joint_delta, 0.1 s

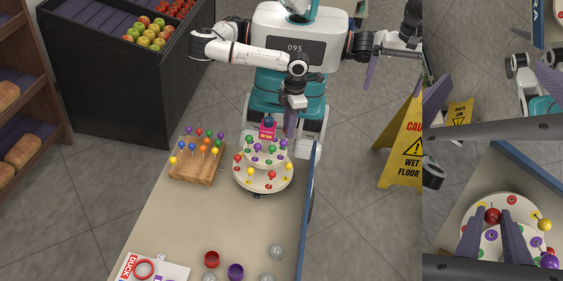R joints 108 11 -94 106 -77 84 -20, 358 27 139, 6 2 -100, 91 40 6, 25. L joints 146 58 -105 103 -52 115 -130, 340 300 353, 0 0 -100, 0 -100 0, 128. Torso joints 314. Base. Camera 1386 25 1027, -71 -19 -68, -25 97 0

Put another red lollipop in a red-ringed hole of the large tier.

R487471490424484497473497 L500500500500500500500500
